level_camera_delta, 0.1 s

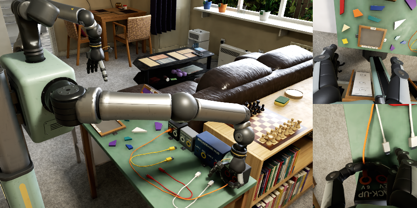R 296 820 796, -16 98 -10, -56 0 83, 0, tips 0 -11 129, 23 78 145, 0 7 131, -23 78 145. L -308 558 1328, 0 100 0, 63 0 -78, 126, tips 0 76 145, 23 -74 147, 0 -74 147, -23 -74 147. Base. Camera 857, 0 49 87, 100 0 0

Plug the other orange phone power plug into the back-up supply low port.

R503499502500500500500t500509494i500500500m500485490r500500500 L499499499 B500500500
